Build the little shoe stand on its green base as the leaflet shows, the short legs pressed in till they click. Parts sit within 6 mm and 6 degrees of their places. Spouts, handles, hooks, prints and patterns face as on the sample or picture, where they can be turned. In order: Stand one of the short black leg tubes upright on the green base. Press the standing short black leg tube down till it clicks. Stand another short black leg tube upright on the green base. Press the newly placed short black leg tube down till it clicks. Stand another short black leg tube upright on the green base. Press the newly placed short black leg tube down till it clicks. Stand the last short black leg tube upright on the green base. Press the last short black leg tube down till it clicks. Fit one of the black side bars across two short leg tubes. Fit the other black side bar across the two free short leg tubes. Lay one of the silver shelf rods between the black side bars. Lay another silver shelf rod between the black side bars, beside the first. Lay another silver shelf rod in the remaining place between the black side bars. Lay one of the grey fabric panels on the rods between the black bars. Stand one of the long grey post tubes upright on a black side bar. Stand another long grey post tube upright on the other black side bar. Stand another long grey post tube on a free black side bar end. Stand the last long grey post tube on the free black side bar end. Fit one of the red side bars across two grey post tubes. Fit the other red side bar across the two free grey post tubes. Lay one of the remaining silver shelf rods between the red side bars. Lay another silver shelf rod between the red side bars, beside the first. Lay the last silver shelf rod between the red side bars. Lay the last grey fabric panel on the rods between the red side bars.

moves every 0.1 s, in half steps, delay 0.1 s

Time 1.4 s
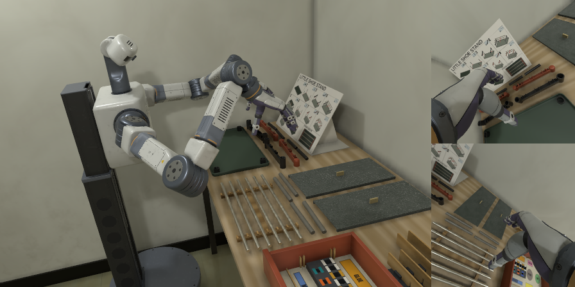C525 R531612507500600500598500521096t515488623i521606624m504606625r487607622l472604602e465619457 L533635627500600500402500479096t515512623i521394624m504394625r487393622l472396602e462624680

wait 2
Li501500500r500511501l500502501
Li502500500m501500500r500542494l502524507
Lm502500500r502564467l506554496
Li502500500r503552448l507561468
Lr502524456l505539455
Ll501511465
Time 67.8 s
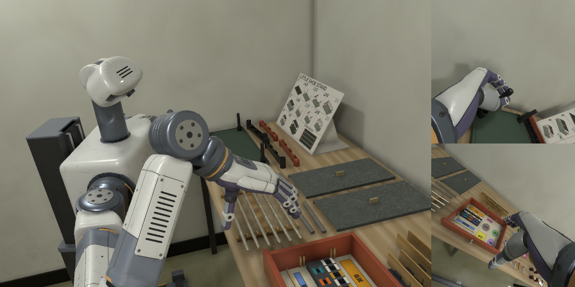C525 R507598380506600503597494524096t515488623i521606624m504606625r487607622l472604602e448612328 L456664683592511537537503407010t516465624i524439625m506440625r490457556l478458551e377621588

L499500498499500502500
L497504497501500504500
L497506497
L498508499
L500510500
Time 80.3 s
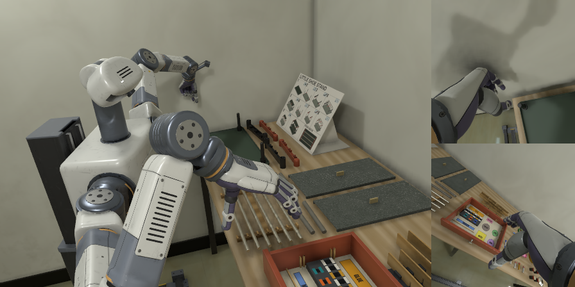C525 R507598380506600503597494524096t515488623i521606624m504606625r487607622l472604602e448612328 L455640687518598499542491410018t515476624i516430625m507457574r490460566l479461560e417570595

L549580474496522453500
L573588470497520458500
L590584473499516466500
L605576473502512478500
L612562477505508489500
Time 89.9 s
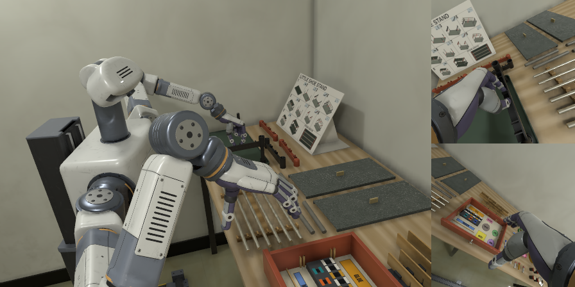C525 R507598380506600503597494524096t515488623i521606624m504606625r487607622l472604602e448612328 L504663592502596472403495478008t515470624i515438625m507455563r490457556l478458551e403585598

hold
Lt502490497
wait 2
Lt501495499i501505499
Lt499500500i500500501
L500498500t500502500i500498500
L501496498t500504500i500496500
Lt500507500i500493499m500500502r500501502l500501501
Lt500505500m500501505r500504504l501503503
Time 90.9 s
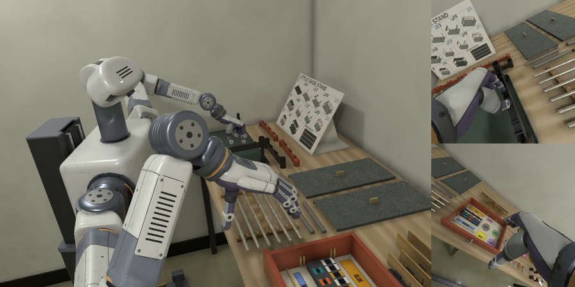C525 R507598380506600503597494524096t515488623i521606624m504606625r487607622l472604602e448612328 L504663592502596472403495478012t515472624i515435626m507455563r490457556l478458551e403585598

Lm499500506r500501505l501502505
Lm499500506r500501503
Lm500500506r500499505l500500502
L500494500m500500502l500500502
L500482500i500501500m500500502
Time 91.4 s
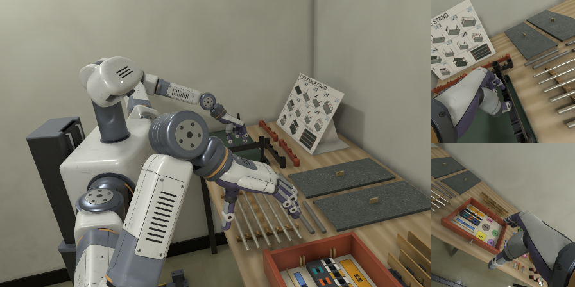C525 R507598380506600503597494524096t515488623i521606624m504606625r487607622l472604602e448612328 L504663592502596472403495478020t515477624i515429625m506456571r490459561l479461556e403584598

L499466502498500499500t500499500m500500502r500500502l500500502
L501456504490498497500m500500502
L509456513479496494500r500501501l500500502
L520464524467494493500m500500501r500501501
L540484542458490495500
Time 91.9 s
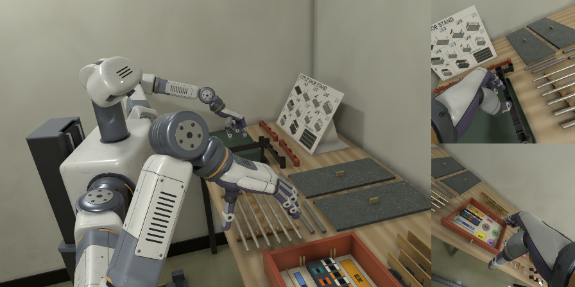C525 R507598380506600503597494524096t515488623i521606624m504606625r487607622l472604602e448612328 L505655593504594466403496477019t515477624i515430625m506456574r490459565l478461558e400586598

L564512563451486499500l501500501
L583540577452480508500
L592558579460478516500
L594568572473472524500
L592570565485468531500
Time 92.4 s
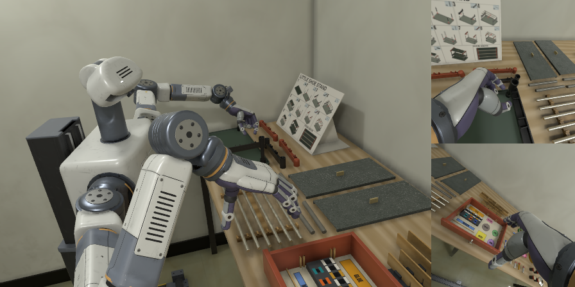C525 R507598380506600503597494524096t515488623i521606624m504606625r487607622l472604602e448612328 L520658607509575434407483468018t515476624i515430625m506456574r490460566l479461560e417602605

L583564552498464539500
L568552538507462541500
L554536521518460540500
L542524512524460540500
L535514501529460537500
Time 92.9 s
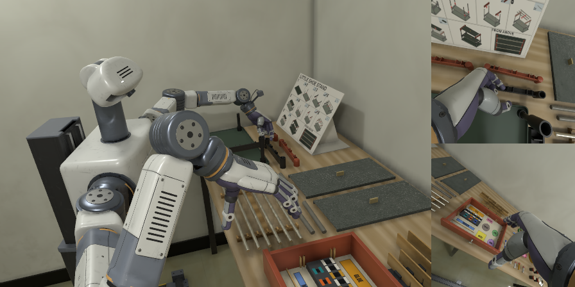C525 R507598380506600503597494524096t515488623i521606624m504606625r487607622l472604602e448612328 L539672618506575434429456444018t515476624i515430625m506456574r490460566l479461560e442614606

L526508495532462536500
L520502489534462534500
L516498488535462532500
L511496482535462530500
L508494479538462529500e560500479
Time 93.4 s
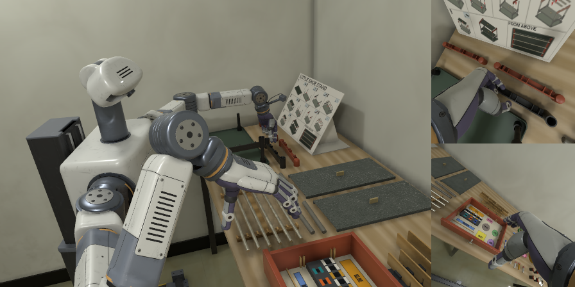C525 R507598380506600503597494524096t515488623i521606624m504606625r487607622l472604602e448612328 L545675618499589455466458416018t515476624i515430625m506456574r490460566l479461560e454618603

L506494479538462527500e561502475
L503496480538462527500e564504470
L501500480535466524500
L500502484534470520500
L499508487529474516500
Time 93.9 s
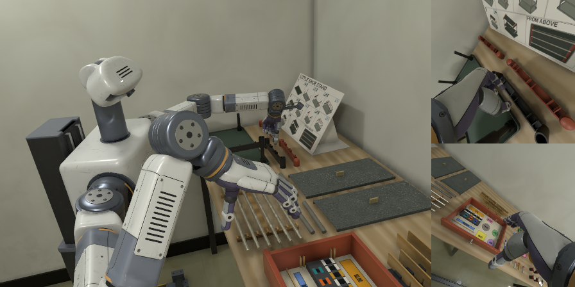C525 R507598380506600503597494524096t515488623i521606624m504606625r487607622l472604602e448612328 L546674613486598485506486401018t515476624i515430625m506456574r490460566l479461560e472619596

L498510491521478514500
L501508496514486510500
L500504500507494504500
hold
hold
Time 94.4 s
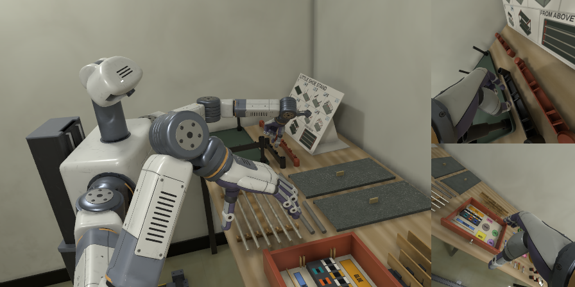C525 R507598380506600503597494524096t515488623i521606624m504606625r487607622l472604602e448612328 L546676612479598496520500402018t515476624i515430625m506456574r490460566l479461560e478621592

hold
L501522498
L501542496
L501548496
L501538498
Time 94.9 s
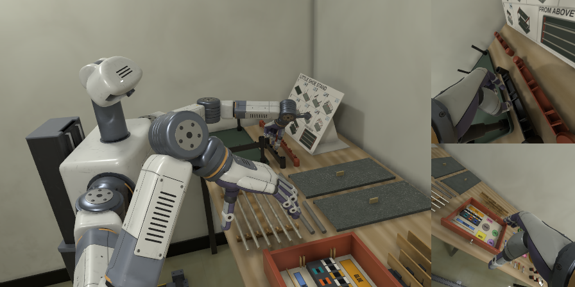C525 R507598380506600503597494524096t515488623i521606624m504606625r487607622l472604602e448612328 L546681612480598496520500402018t515476624i515430625m506456574r490460566l479461560e478623591

L500526500
L500518500
hold
L500504500
hold
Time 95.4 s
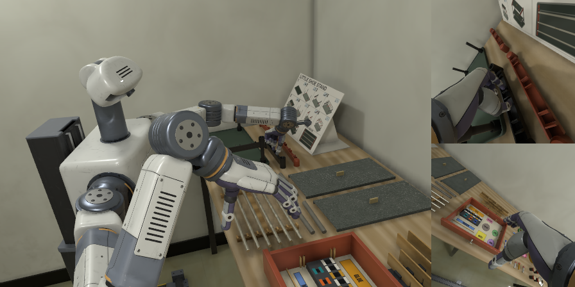C525 R507598380506600503597494524096t515488623i521606624m504606625r487607622l472604602e448612328 L546686612480598496520500402018t515476624i515430625m506456574r490460566l479461560e478625591

hold
Lt501495500i500504500
Lt500495500
hold
Lt500495500i500504500
Li500504500
Lt501495500i500504500
